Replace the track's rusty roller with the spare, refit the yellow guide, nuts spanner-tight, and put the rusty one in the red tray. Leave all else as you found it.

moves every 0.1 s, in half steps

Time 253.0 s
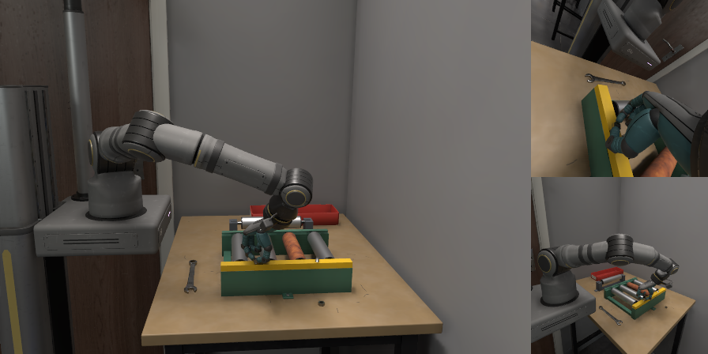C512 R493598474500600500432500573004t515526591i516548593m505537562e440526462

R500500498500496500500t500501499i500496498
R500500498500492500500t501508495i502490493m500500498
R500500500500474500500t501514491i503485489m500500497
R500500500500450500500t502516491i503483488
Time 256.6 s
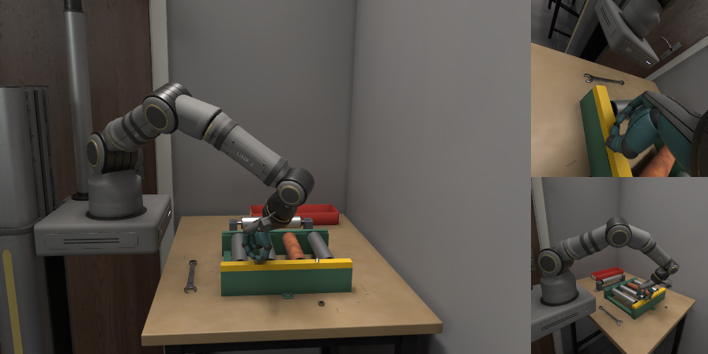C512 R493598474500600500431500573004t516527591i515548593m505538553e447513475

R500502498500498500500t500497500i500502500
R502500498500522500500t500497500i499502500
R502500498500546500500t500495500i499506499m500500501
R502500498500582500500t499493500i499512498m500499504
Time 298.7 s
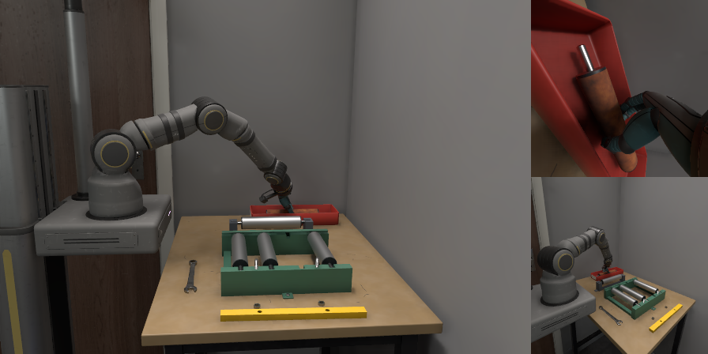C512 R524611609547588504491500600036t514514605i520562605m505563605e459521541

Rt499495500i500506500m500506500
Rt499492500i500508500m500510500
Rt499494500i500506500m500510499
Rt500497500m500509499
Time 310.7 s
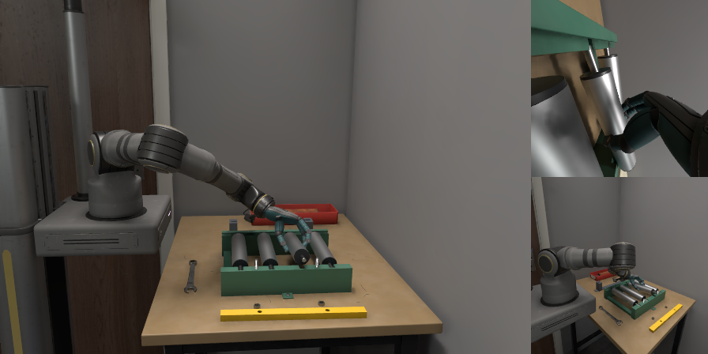C512 R518600502522577440597480510031t513517605i520560605m505561605e445533465

R498502512502500500500
R498500514
R498502514504500501500
R498502514504500501500
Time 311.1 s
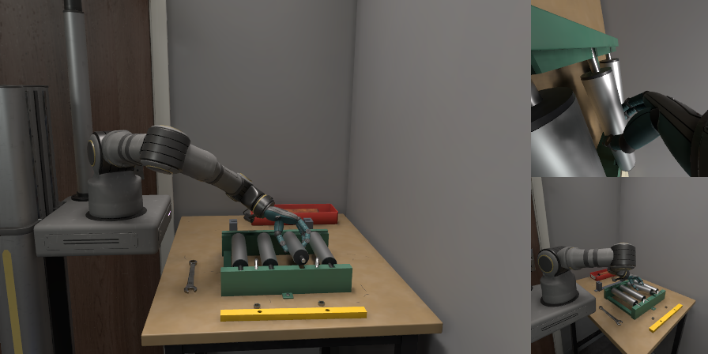C512 R518601504522578441597480510031t513517605i520560605m505561605e446534466

R499506510508500499500
R499506504512500500500
R500508500514500500500
R500508498514500502500e484512484
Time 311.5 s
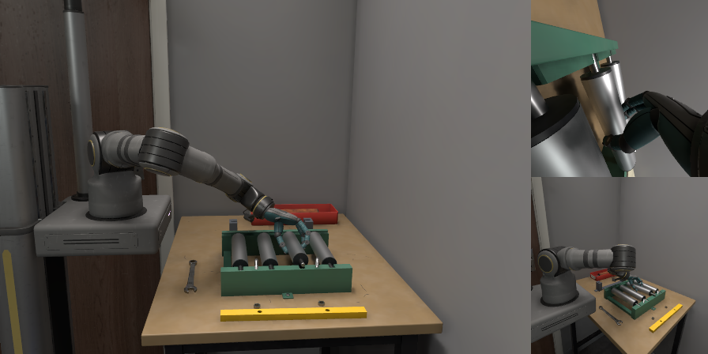C512 R517602505523580445597479509031t513517605i520560605m505561605e445535465

R501508496514500502500
R501506496512500502500
hold
hold
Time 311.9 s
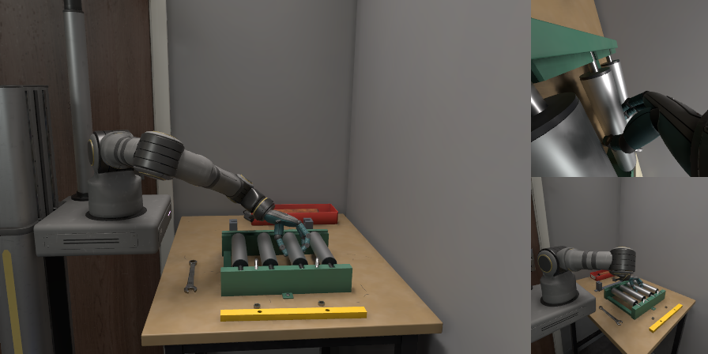C512 R517604505522584451598479508031t513517605i520560605m505561605e443536463

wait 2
R500500500t500516496i499492498m500493498
Rt501500500i500499500m500499500
Rt500499500i500501500m500501500
Rt500499500i500502500m500502500
Rt500499500i500502500m500502500
Rt500498500i500503500m500503500
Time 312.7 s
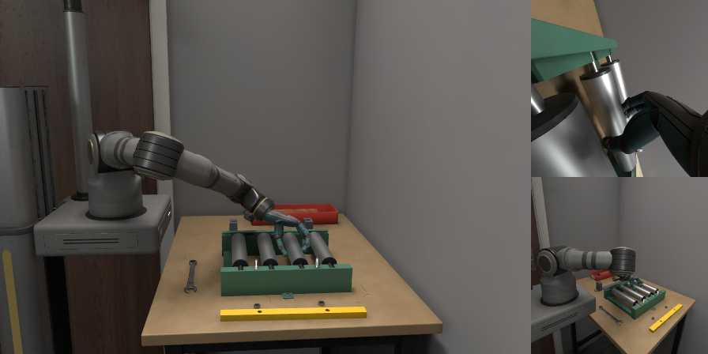C512 R517604505522584451598479508036t513514605i520562605m505563605e443536463

Rt500492500i500508500m500508500
Rt500491500i500509500m500509500
Rt500494500m500506500
hold
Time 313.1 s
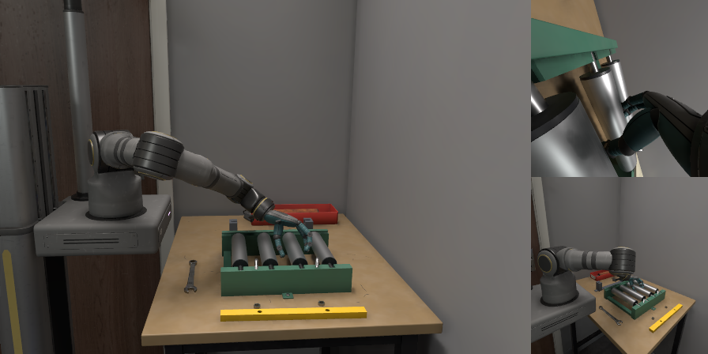C512 R517604505522584451598479508052t513506605i520571605m505572605e443536463

hold
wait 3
R500488500
R500472502t500503500i500497500m500497500
R497446504t500505500i500495500m500495500
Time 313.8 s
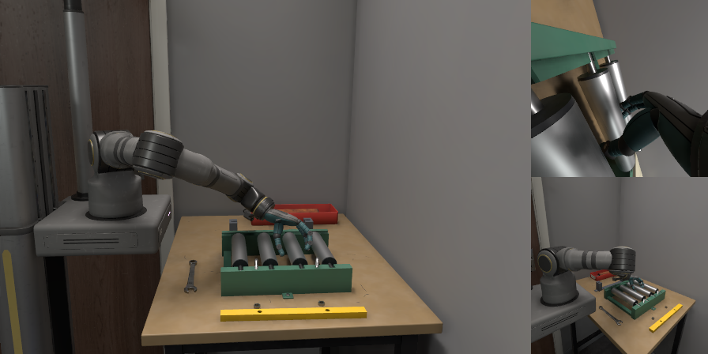C512 R517602505522584451598479508052t513506605i520571605m505572606e443535463

R496426503502502498500m500495500e483464494
R495420491506512497500t500504500i500495500m500495500e477470489
R496432471513524494500t500504500e474486484
R495454445521540491500e469502478
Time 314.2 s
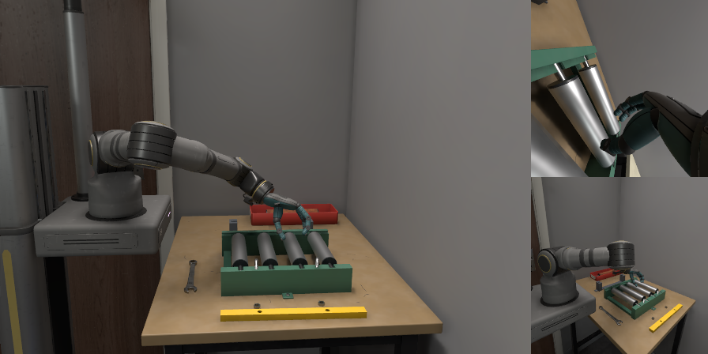C512 R517591504521585452597478502041t513511605i520565605m505565606e440531461

R496476423528552488500t500511498i499494499m500494498e467518475
R496492409532562484500t500501500i500499500m500499500
R495498402534564484500i500501500m500501500
R495502402535566482500
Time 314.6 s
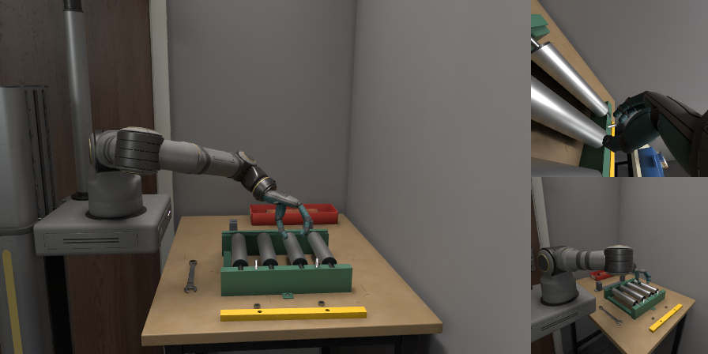C512 R516588494515591460593473474033t513517604i520562605m505562605e434534457

R495500400535566482500e464534479
R495502402535566482500e466536481
R493502400534566484500e468540484
R493500400534566484500
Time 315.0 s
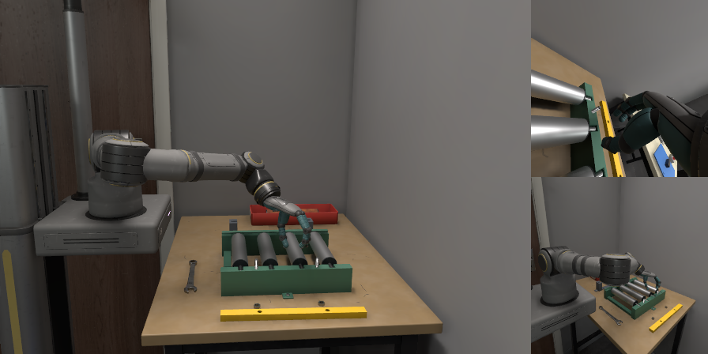C512 R515589476512596476570475434038t513514605i520564605m505565605e429539454

R493502400534566484500
R493502400534566484500
R493502400534566484500e479532493
R493504402532564484500
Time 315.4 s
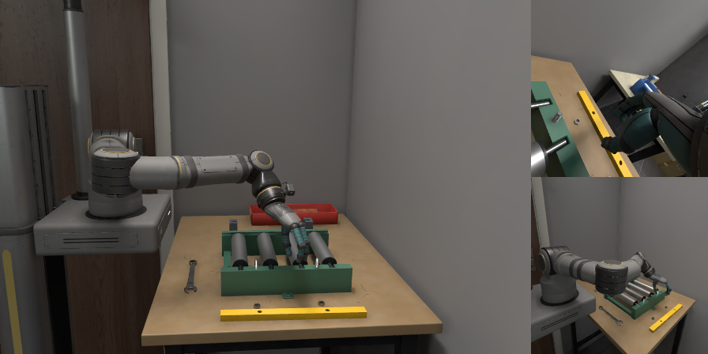C512 R514589463513598489544484412038t513514605i520564605m505565605e424543452

R492512408530560484500
R493534429524548487500
R496556451517534492500
R497564473e497536504
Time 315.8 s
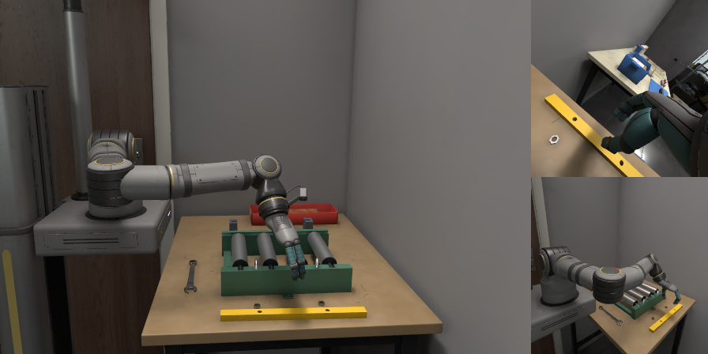C512 R513593449520598501511498401038t513514605i520564605m505565605e423548452

R499558490504508499500
R501538496
R500520500
hold
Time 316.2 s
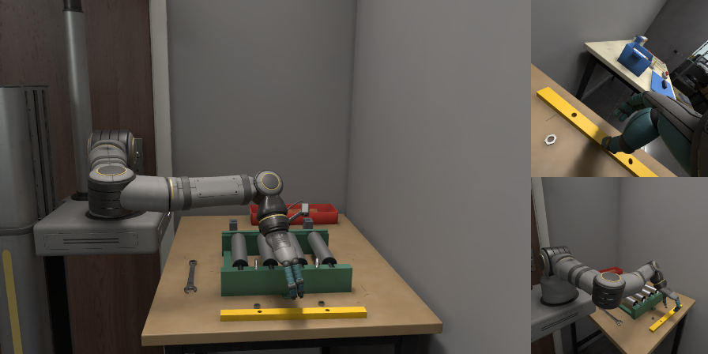C512 R513601447521598502508500400038t513514605i520564605m505565605e422552453

hold
hold
R500506500
R500516500500502500500
R500532500500504500500
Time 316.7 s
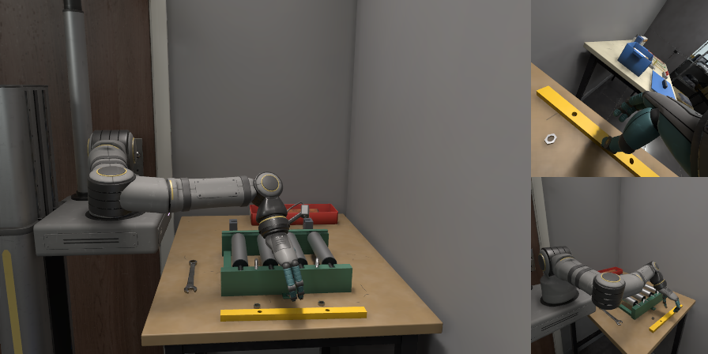C512 R513601447521598502508500400038t513514605i520564605m505565605e422553453

R500544500
R500550502500504500500
R500548502
R500540502
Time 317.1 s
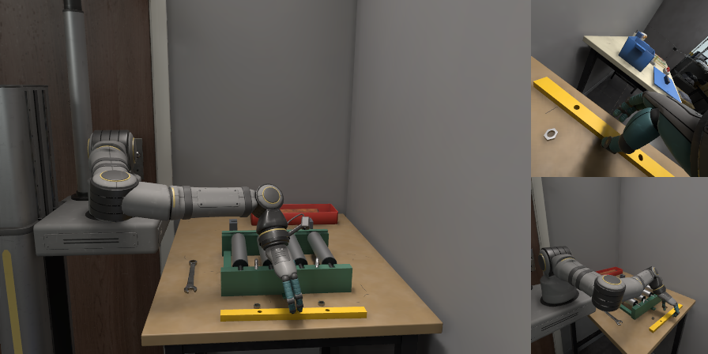C512 R512608447521598501505500400038t513514605i520564605m505565605e423555453

R500530500500502500500
R502522500e506496501
R502514500e504488499
hold
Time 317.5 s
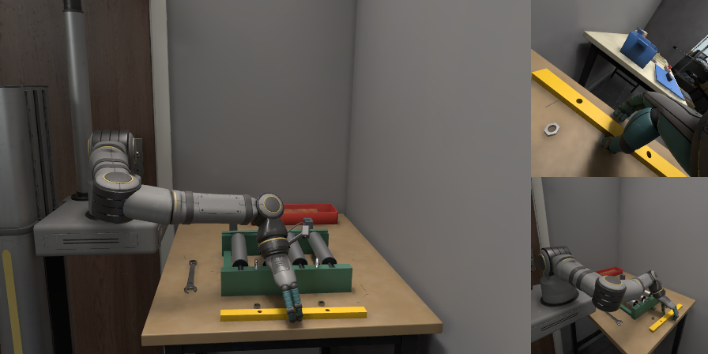C512 R513613447521598501504500400038t513514605i520564605m505565605e424555454

hold
hold
R500500500t500503500i500497500m500497500
Rt500505500i500495500m500495500
